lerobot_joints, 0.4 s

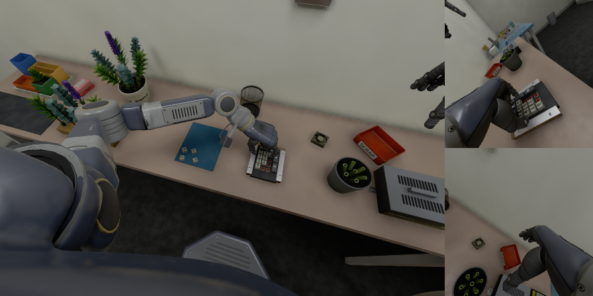R joints 59 81 -52 98 65 -96 25, 516 -314 1164, 0 0 -100, 100 0 0, 96, tips 15 -12 123, 21 106 124, 4 106 125, -13 107 122, -28 104 102. L joints 35 63 -93 88 95 -50 -47, 441 -18 911, 0 -16 -99, -3 99 -16, 26, tips 15 -18 124, 15 -75 125, 6 -43 74, -10 -40 66, -21 -39 60. Torso joints 623. Base. Head 17 59. Camera 99 20 1469, 49 15 -86, 30 -95 0
{"right_j1.pos": 59.4, "right_j2.pos": 80.6, "right_j3.pos": -51.6, "right_j4.pos": 97.7, "right_j5.pos": 64.9, "right_j6.pos": -96.2, "right_j7.pos": 25.2, "right_grip.pos": 100, "right_thumb_x.pos": 14.9, "right_thumb_y.pos": -12.0, "right_thumb_z.pos": 123.1, "right_index_x.pos": 21.1, "right_index_y.pos": 105.6, "right_index_z.pos": 124.2, "right_middle_x.pos": 3.9, "right_middle_y.pos": 106.3, "right_middle_z.pos": 125.3, "right_ring_x.pos": -12.6, "right_ring_y.pos": 106.7, "right_ring_z.pos": 121.6, "right_little_x.pos": -28.2, "right_little_y.pos": 104.4, "right_little_z.pos": 102.2, "left_j1.pos": 35.3, "left_j2.pos": 63.2, "left_j3.pos": -93.0, "left_j4.pos": 87.8, "left_j5.pos": 94.8, "left_j6.pos": -50.2, "left_j7.pos": -46.6, "left_grip.pos": 28, "left_thumb_x.pos": 14.8, "left_thumb_y.pos": -18.0, "left_thumb_z.pos": 124.4, "left_index_x.pos": 14.8, "left_index_y.pos": -75.5, "left_index_z.pos": 125.2, "left_middle_x.pos": 6.3, "left_middle_y.pos": -43.2, "left_middle_z.pos": 74.0, "left_ring_x.pos": -9.7, "left_ring_y.pos": -40.5, "left_ring_z.pos": 65.6, "left_little_x.pos": -21.0, "left_little_y.pos": -39.2, "left_little_z.pos": 59.7, "t1.pos": 623.1, "forward.pos": 0.0, "left.pos": 0.0, "turn_left.pos": 0.0, "pan.pos": 17.3, "tilt.pos": 58.8}

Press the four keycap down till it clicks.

{"right_j1.pos": 59.4, "right_j2.pos": 80.6, "right_j3.pos": -51.6, "right_j4.pos": 97.8, "right_j5.pos": 64.9, "right_j6.pos": -96.3, "right_j7.pos": 25.3, "right_grip.pos": 100, "right_thumb_x.pos": 14.9, "right_thumb_y.pos": -12.0, "right_thumb_z.pos": 123.1, "right_index_x.pos": 21.1, "right_index_y.pos": 105.6, "right_index_z.pos": 124.3, "right_middle_x.pos": 3.9, "right_middle_y.pos": 106.3, "right_middle_z.pos": 125.3, "right_ring_x.pos": -12.6, "right_ring_y.pos": 106.7, "right_ring_z.pos": 121.6, "right_little_x.pos": -28.2, "right_little_y.pos": 104.3, "right_little_z.pos": 102.2, "left_j1.pos": 31.7, "left_j2.pos": 63.5, "left_j3.pos": -91.2, "left_j4.pos": 86.1, "left_j5.pos": 95.0, "left_j6.pos": -50.1, "left_j7.pos": -46.0, "left_grip.pos": 28, "left_thumb_x.pos": 14.8, "left_thumb_y.pos": -18.1, "left_thumb_z.pos": 124.4, "left_index_x.pos": 14.6, "left_index_y.pos": -75.8, "left_index_z.pos": 125.1, "left_middle_x.pos": 6.3, "left_middle_y.pos": -43.8, "left_middle_z.pos": 73.3, "left_ring_x.pos": -9.7, "left_ring_y.pos": -40.6, "left_ring_z.pos": 65.7, "left_little_x.pos": -21.2, "left_little_y.pos": -39.3, "left_little_z.pos": 59.5, "t1.pos": 623.1, "forward.pos": 0.1, "left.pos": 0.0, "turn_left.pos": 0.0, "pan.pos": 17.3, "tilt.pos": 58.7}
